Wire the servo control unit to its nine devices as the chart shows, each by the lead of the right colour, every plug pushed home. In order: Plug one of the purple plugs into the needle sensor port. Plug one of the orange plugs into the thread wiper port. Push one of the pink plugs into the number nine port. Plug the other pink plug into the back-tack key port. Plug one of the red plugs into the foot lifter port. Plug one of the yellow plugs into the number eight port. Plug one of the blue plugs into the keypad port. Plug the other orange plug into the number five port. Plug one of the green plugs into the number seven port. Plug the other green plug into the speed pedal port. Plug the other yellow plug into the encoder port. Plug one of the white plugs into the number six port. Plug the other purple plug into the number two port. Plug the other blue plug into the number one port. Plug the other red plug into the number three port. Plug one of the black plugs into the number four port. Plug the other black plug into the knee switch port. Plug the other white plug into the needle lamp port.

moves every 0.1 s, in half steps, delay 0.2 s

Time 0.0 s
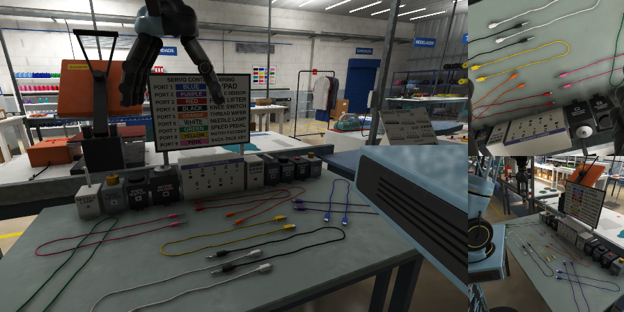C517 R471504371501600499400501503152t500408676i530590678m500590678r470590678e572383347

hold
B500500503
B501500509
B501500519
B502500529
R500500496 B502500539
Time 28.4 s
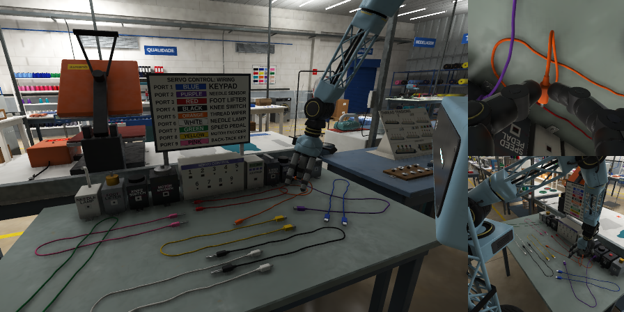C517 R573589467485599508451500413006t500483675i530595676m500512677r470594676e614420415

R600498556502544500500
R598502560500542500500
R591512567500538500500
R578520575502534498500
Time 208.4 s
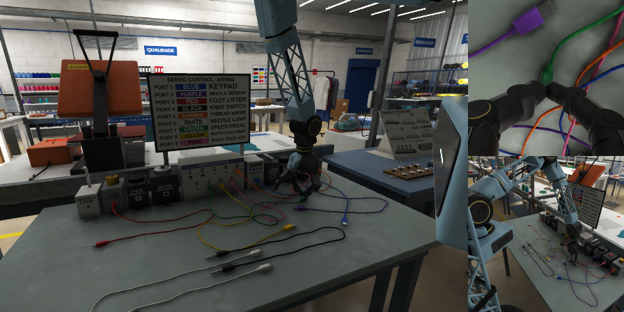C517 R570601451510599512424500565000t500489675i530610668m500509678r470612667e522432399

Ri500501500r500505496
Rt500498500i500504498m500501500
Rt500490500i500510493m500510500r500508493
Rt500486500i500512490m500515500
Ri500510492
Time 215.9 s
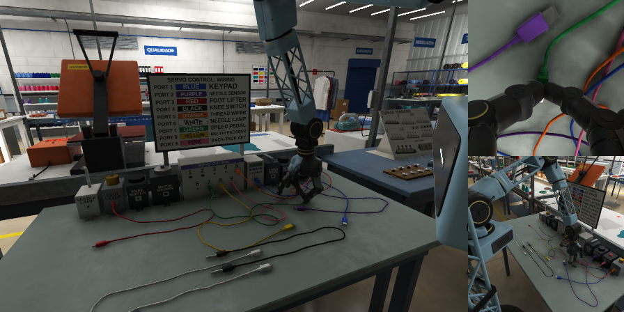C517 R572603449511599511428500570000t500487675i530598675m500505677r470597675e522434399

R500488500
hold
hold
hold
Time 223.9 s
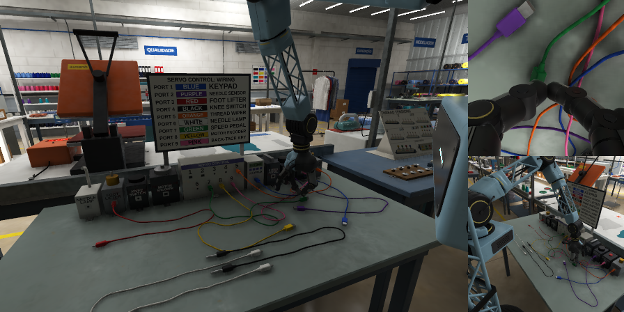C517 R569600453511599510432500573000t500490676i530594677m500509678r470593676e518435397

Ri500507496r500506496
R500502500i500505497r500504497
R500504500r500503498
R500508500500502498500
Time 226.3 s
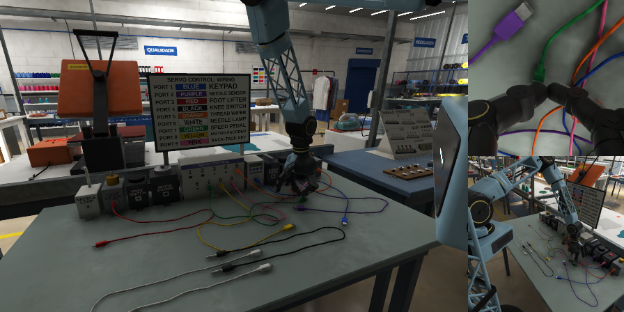C517 R569602452512599510435500576001t500488673i530609669m500512677r470609669e518437397

R505504493t500496502m500498500
R503502496t500494501m500496499
R503500494m500499500
R503500494t500501500i500499501m500496498r500499501
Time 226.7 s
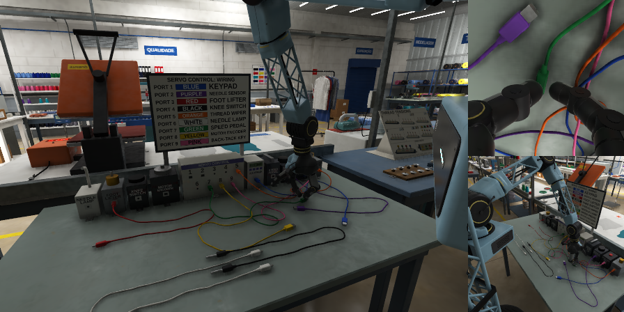C517 R570603451512599510435500576006t500483675i530624657m500513679r470624657e518437397

R505502495t500506498i500494505m500491496r500494505
Rt500509497i500493506m500488494r500493506
Ri500492506r500492506
Ri500492506m500494497r500492506
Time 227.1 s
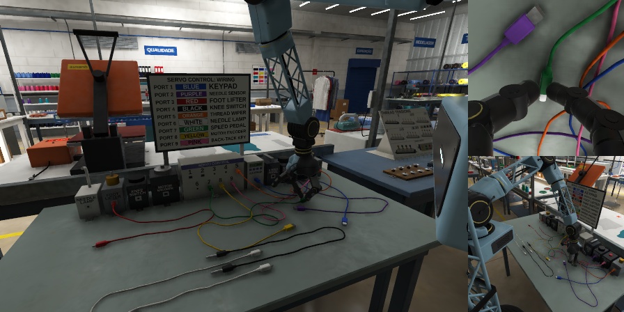C517 R570603450512599510435500576003t500482675i530623658m500508677r470623659e519436398

Ri500492506r500492506
Ri500492505r500492505
Rt500505499i500492505m500494498r500492505
Ri500492505r500492505
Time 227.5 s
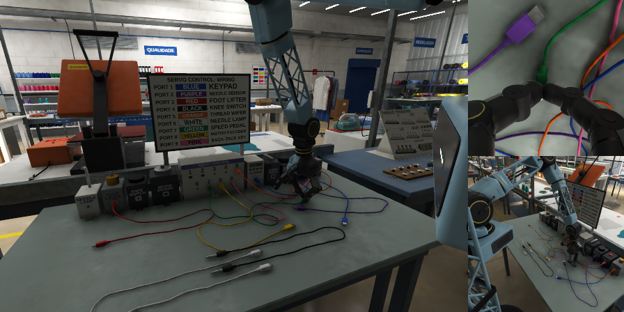C517 R571603450512599510435500576000t500485674i530613666m500505675r470613666e519436398

Ri500492505r500492505
Rt500505498i500492504m500493497r500492504
R500500498t500500501i500491504m500500501r500493504
R501500496t500499501i500498501m500501501r500499500
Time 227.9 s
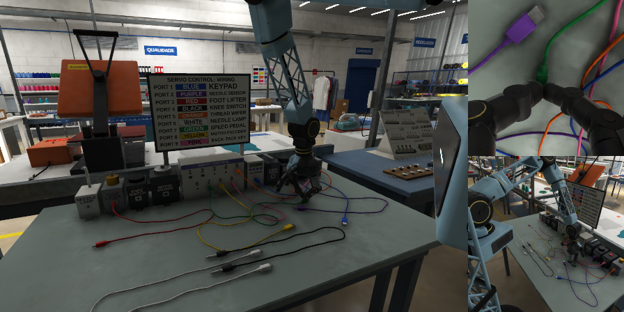C517 R571603450512599510435500576000t500486674i530602673m500505676r470602673e519436398

R503500494t500499500i500505497r500505497
R503500494t500502499i500510495m500498499r500509495
R503500494i500510495m500497499r500509495
R505500493t500504499i500507496m500496498r500507496
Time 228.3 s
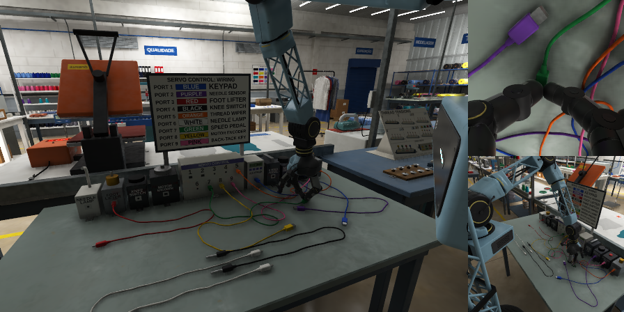C517 R571603449512599510435500576000t500485675i530599674m500506677r470599674e519436398

Ri500503498m500495498r500503498
Ri500500499m500496498
R500500498t500498501i500516488m500504502r500516488
Rt500502501
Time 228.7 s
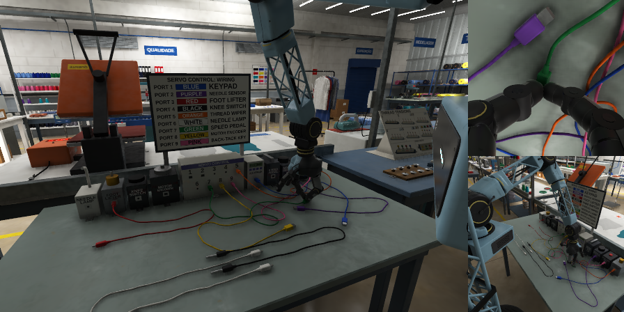C517 R572603448512599510435500576000t500486675i530608669m500506676r470609669e520435398

Rt500503501r500513490
Ri500505496
Rt500505500
Rt500502499i500500501m500495498
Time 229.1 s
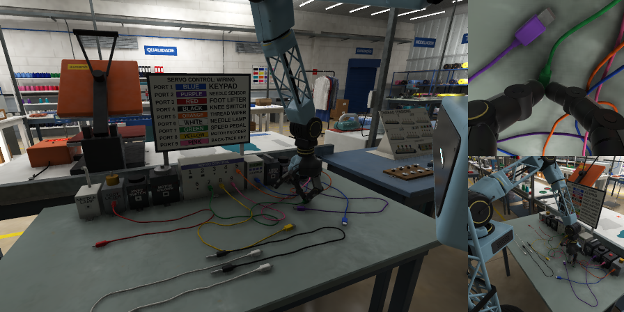C517 R572603448512599510435500576000t500487676i530623658m500510678r470624658e520435398

R500498500t500503498i500493506m500492497r500496504
R500494500r500493506
R500490500i500493506r500492507
R502488500t500504498i500497502m500492497r500493506
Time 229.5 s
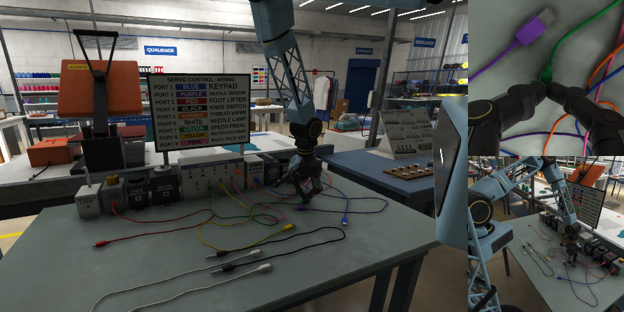C517 R572602448512599510435500576000t500489676i530623658m500509678r470624658e520435398

R500490500t500505498i500497502m500491496r500493505
R500494500t500506498i500496503m500490496r500493505
Rt500507497i500492505m500489495r500494504
Rt500508497m500488495r500493505
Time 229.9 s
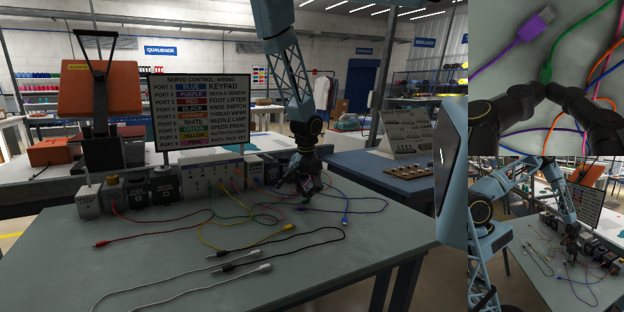C517 R572600448512599510435500576000t500488675i530613666m500507678r470613666e520433397

Rt500506498i500494504m500490496r500492505
Rt500504498i500499501m500493497r500495503
Rt500499499i500507495m500500498r500505496
Rt500493500i500511492m500508500r500512492
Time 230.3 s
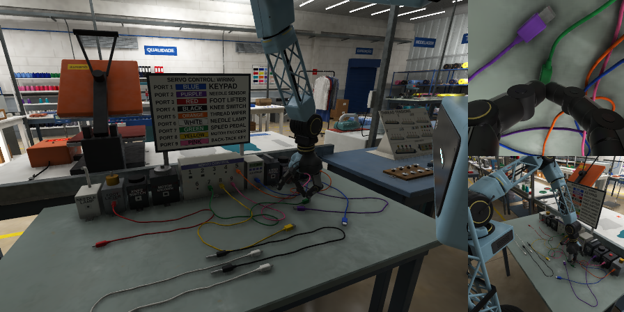C517 R572600448512599510435500576000t500489675i530606671m500507678r470607671e520433397

Rt500491501i500517486m500511501r500514490
Ri500513490r500513490
Ri500508493m500505501r500509492
Rt500498500i500503497r500507494
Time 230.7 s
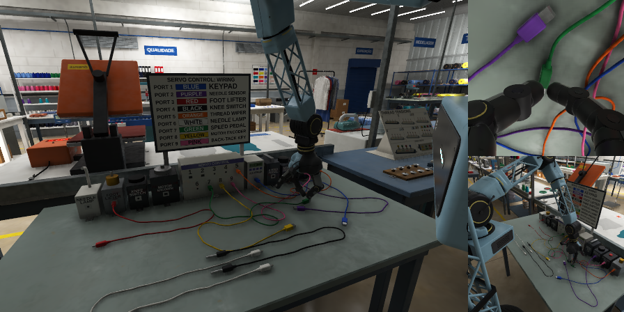C517 R572600448512599510435500576009t500482676i530619662m500515678r470616664e520433397

hold
Rt500501500i500505496m500499500
Ri500505496
hold
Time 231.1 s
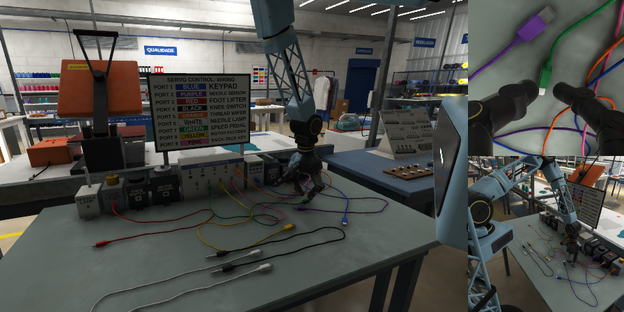C517 R572600448512599510435500576015t500480676i530620661m500518678r470625657e520433397

R502500498
R505500493
R506500487500502500500
R506500485
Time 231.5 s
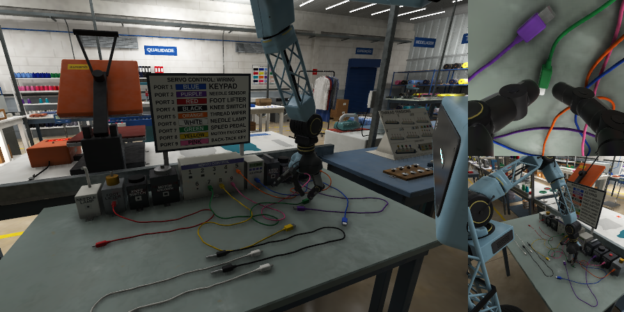C517 R572600448512599510435500576013t500481676i530624657m500517678r470625657e520433397

R506500485
R506502485500502500500
R506504487
R503508492
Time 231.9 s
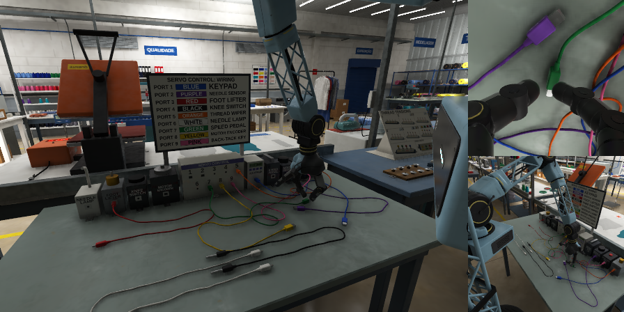C517 R574600445512599510435500576013t500481676i530625657m500517678r470625657e521432398

R501510496
hold
hold
Rm500501500
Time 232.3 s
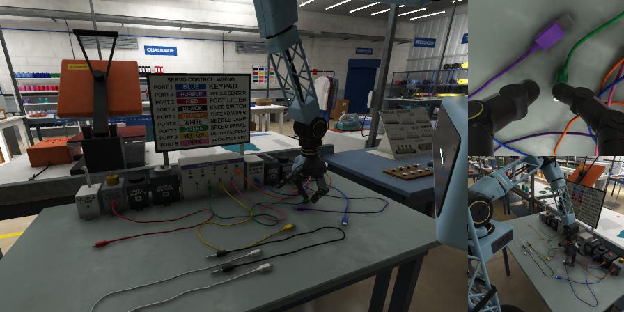C517 R574602443512599510436500577013t500481676i530625657m500517678r470625657e521433398

hold
hold
R500500502
R499500504m500501501
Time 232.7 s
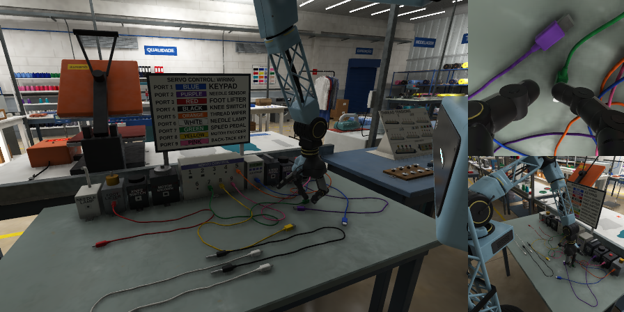C517 R574602443512599510436500577012t500481676i530625657m500516678r470625657e521433398

R497500506
R495500507
R495500507m500502501
R497498506
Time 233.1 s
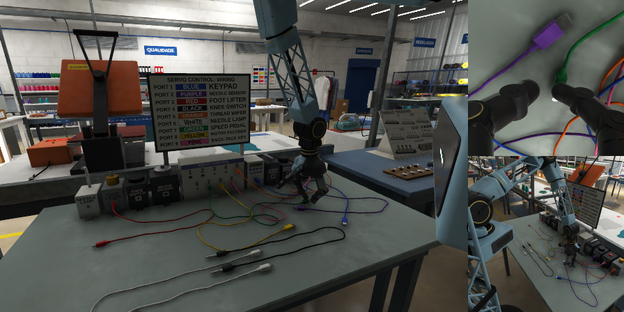C517 R574602444512599510436500577012t500481676i530625657m500516678r470625657e521433398

R497498506
R495500507m500501500
R495502507
R497502506m500499500
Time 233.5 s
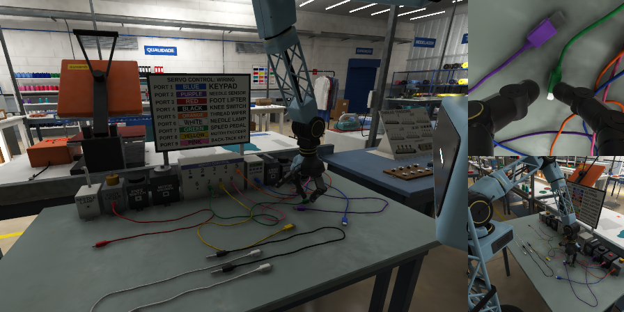C517 R573601445512599510436500577014t500481676i530625657m500518679r470625657e521433398

R497502506m500499500
R497502506
R495502507
R497502506
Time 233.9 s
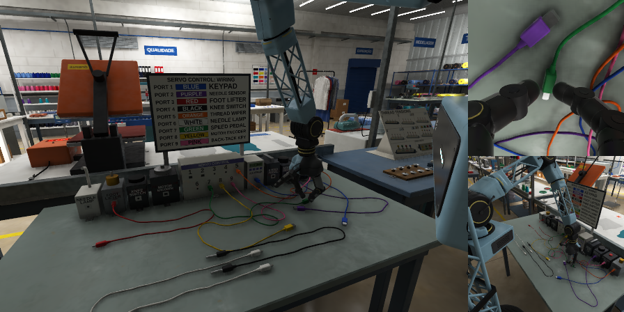C517 R572602447512599510436500577013t500481676i530625657m500517678r470625657e520434398

R499502504
hold
hold
R500494498
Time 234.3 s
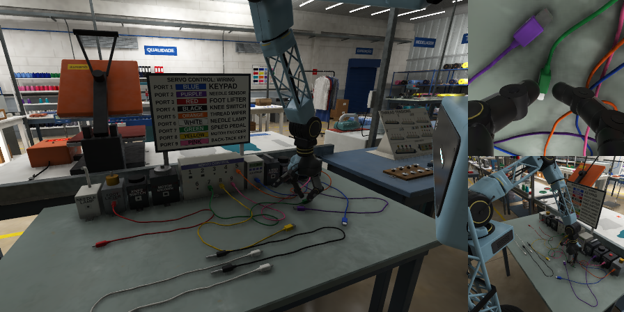C517 R571602448512599510436500577013t500481676i530625657m500517678r470625657e519435398

R502488498
R503488494
R507494489
R508498487500502500500
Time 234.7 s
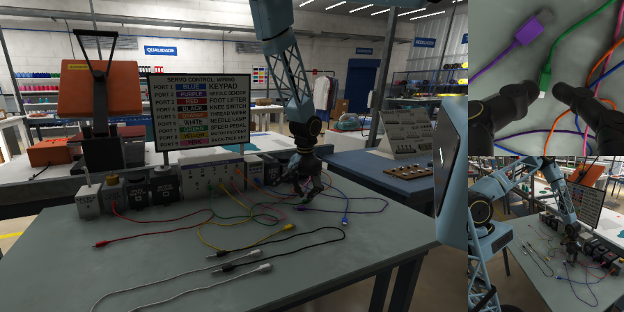C517 R572601447512599510436500577013t500481676i530625657m500517678r470625657e519434397

R508498487
R508500485
R508502485
R505506489
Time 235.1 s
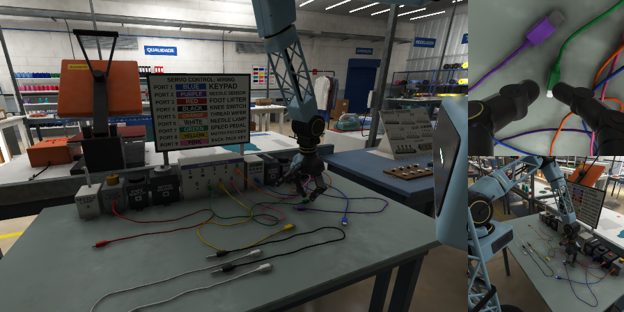C517 R573600445512599510437500577013t500481676i530625657m500517678r470625657e520432397

R503508494
R502508498
hold
Rm500501500
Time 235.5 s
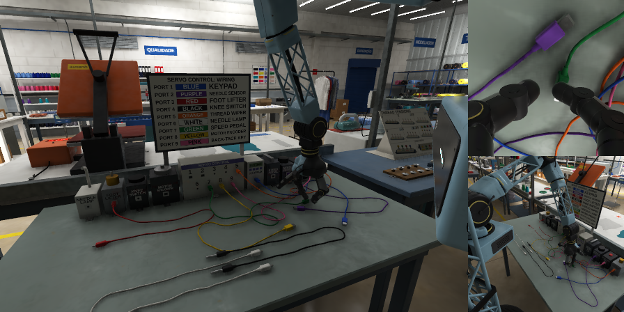C517 R574602443512599510437500577013t500481676i530625657m500517678r470625657e521432398

hold
hold
hold
Rm500502501
R500502500
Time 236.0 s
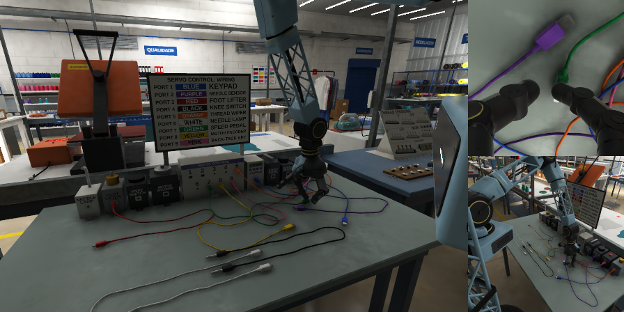C517 R574602443512599510437500577012t500481676i530625657m500516678r470625657e521433398

hold
hold
Rm500502501
R500504502
R500502502
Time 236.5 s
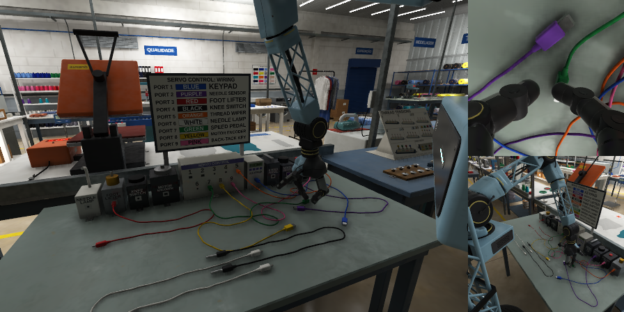C517 R574602443512599510437500577012t500481676i530625657m500516678r470625657e521433398

R500502502498500500500m500503501
R498502502
R499502504
R499502504
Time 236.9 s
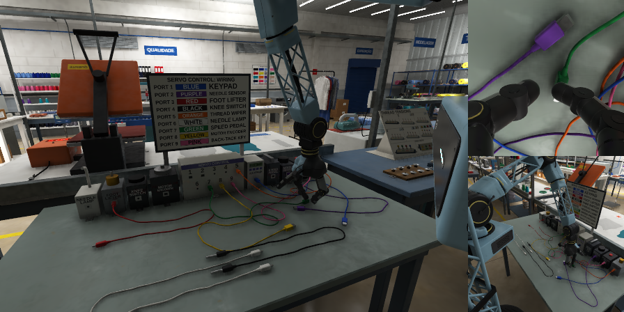C517 R574602443512599509437500577012t500481676i530625657m500516678r470625657e521433398

R499502504
Rm500504502
R496504502
R496502502
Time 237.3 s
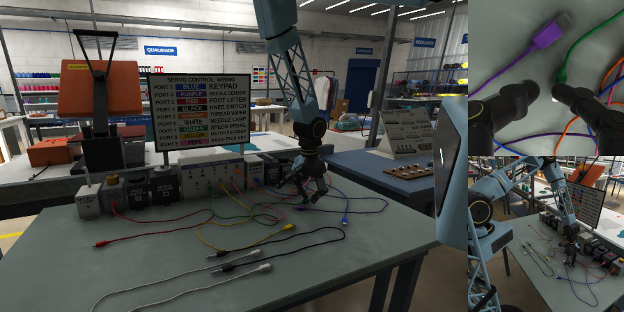C517 R574602444512599509437500577012t500481676i530625657m500516677r470625657e521433398

R497502504m500505502
hold
R498504502
R498504502m500506502
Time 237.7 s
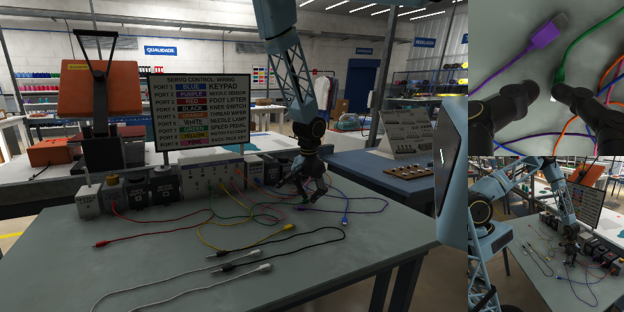C517 R573602445512599509437500577012t500481676i530625657m500516678r470625657e521433398

R496502502
R497502504
hold
R498504502m500505502
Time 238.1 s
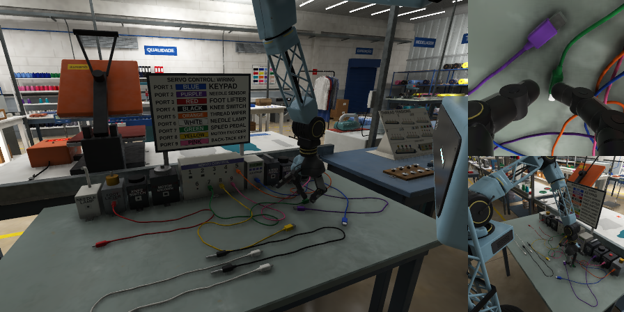C517 R573602445512599509437500577012t500481676i530625657m500516678r470625657e521434398

R498504502
hold
Rm500504502
hold
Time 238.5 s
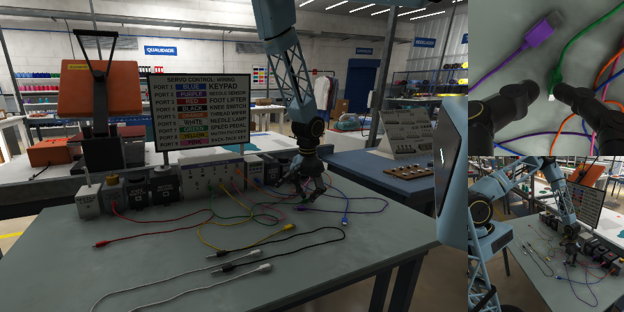C517 R573602446512599510437500577014t500481676i530625657m500518678r470625657e521434398

hold
Rm500499501
R500504498m500497500
Rm500496499
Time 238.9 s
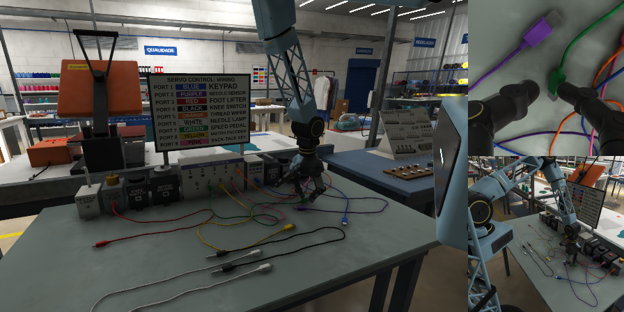C517 R573602446512599510437500577019t500481676i530625657m500523680r470625657e521434398

Rt500501500m500495498
R500498500t500502500m500495498
R500494498
R501492496500502500500
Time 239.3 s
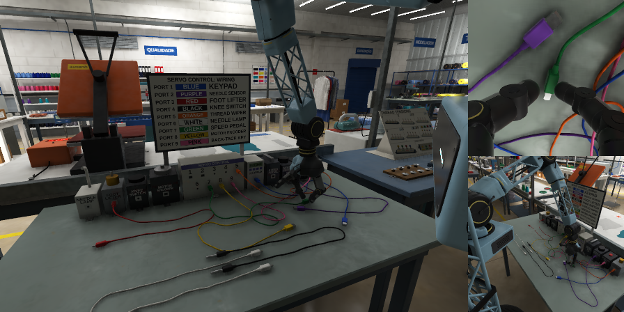C517 R573602446512599509437500577014t500481676i530625657m500518679r470625657e520434398

R501494492
R503498490500504500500
R503500488
R503502490500502500500
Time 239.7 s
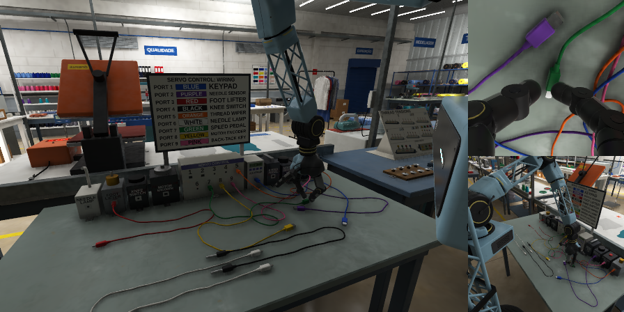C517 R573601445512599509437500578010t500483676i530625657m500516678r470625657e520433397

R501506494500502500500
R502506498
hold
hold
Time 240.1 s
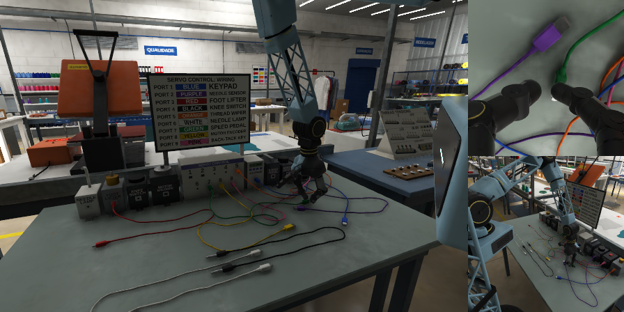C517 R573602443512599509439500579009t500483676i530625657m500515678r470625657e521433398

hold
hold
hold
Rm500501501
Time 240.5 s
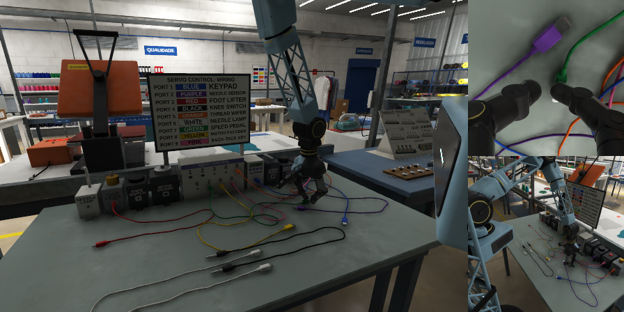C517 R573602443512599509439500579009t500483676i530625657m500515678r470625657e521433398

hold
hold
R498504502
R497504504
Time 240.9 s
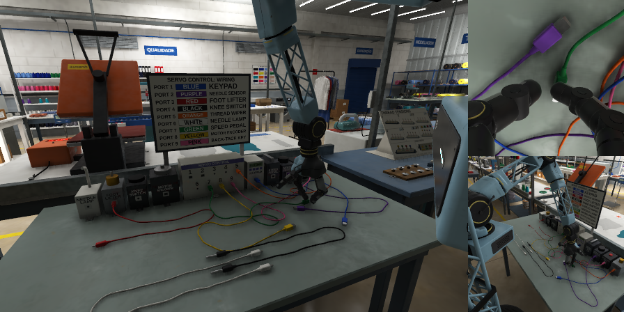C517 R573602443512599509439500579009t500483676i530625657m500515678r470625657e521433398

R497504506
R495502507
R495500509m500504502
R495502509
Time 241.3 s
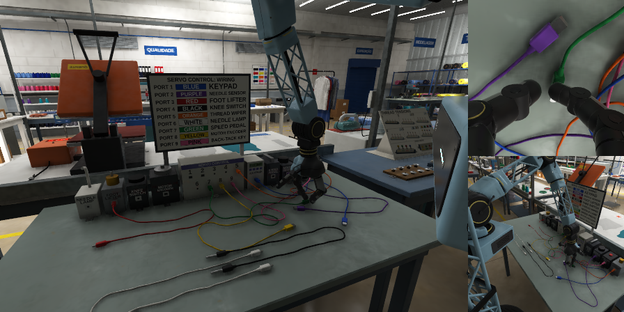C517 R573602444512599509439500579007t500483676i530625657m500513677r470625657e520434398

R495502509502502500500m500504502
R495502509m500505502
R495504509
R497508508
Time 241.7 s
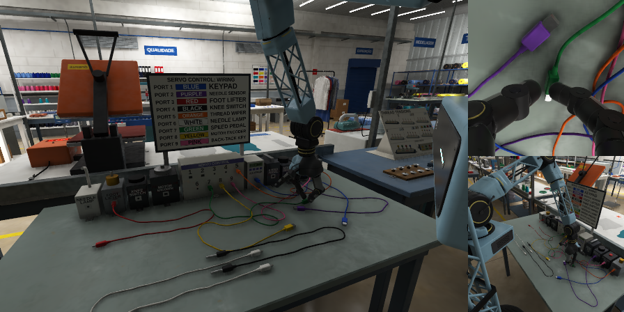C517 R572602446512599510440500580007t500483676i530625657m500513678r470625657e519434397

R497508506m500503501
R497506506m500501500
R497504506m500499499
R497506506m500497499
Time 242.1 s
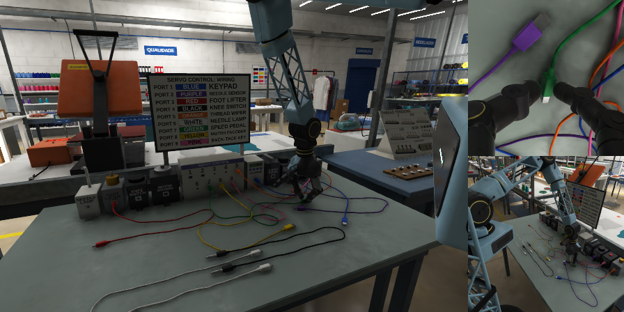C517 R571603447512599510440500580012t500483676i530625657m500518680r470625657e519435397

R497508506m500497499
R497508506
hold
hold
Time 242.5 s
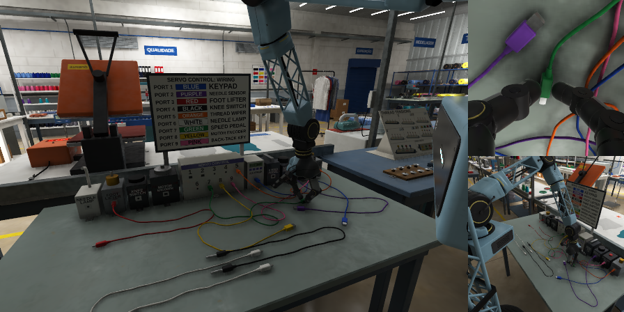C517 R570604449512599510440500580010t500483676i530625657m500516679r470625657e518437398

hold
Rt500499500m500500499
Rt500494500m500504499
Rm500505499
Rm500504500
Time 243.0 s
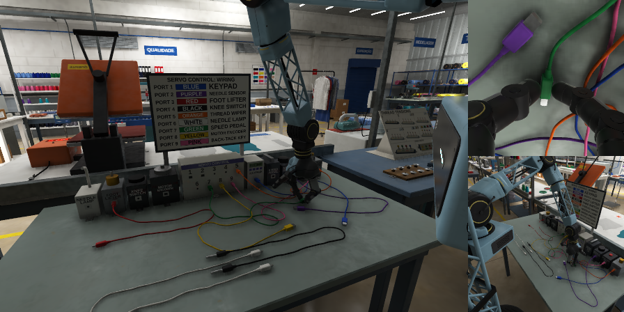C517 R570605449512599510440500580011t500482676i530625657m500516678r470625657e518438398

Rt500499500
Rm500500501
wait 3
R500494500
R500488500
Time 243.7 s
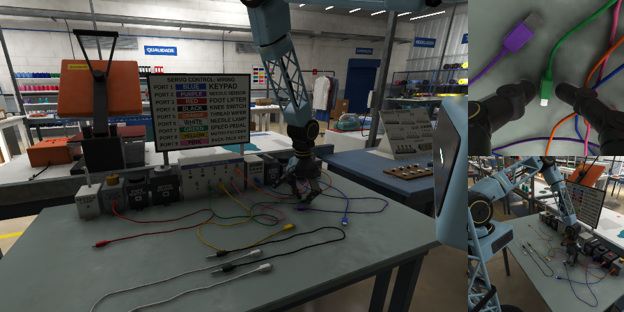C517 R570605449512599510440500580020t500477676i530625657m500520679r470625657e518438398

R500484500
R500484500
R501486496
R505490491
